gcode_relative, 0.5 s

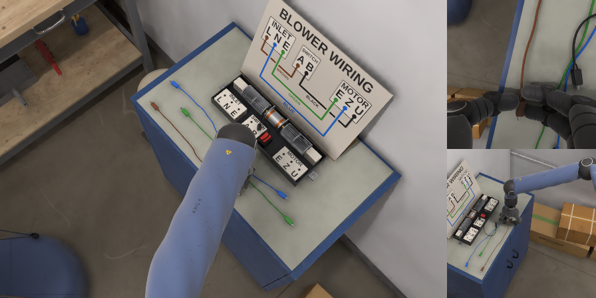R 802 -551 18, 1 -1 -100, 100 4 1, 4, tips 0 -15 158, 15 9 160, -15 14 160. Base. Camera 536 -736 1184, 28 23 -93, 64 -77 0

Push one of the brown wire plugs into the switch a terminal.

G91 G1 X8.7 Y3.9 Z42.1 A-6.1 B-5.1 C33.2 S0.0
M100 (thumb) 0.0 3.2 -2.1
M100 (index) 0.0 -1.5 -0.5
M100 (middle) 0.0 -2.3 -0.8
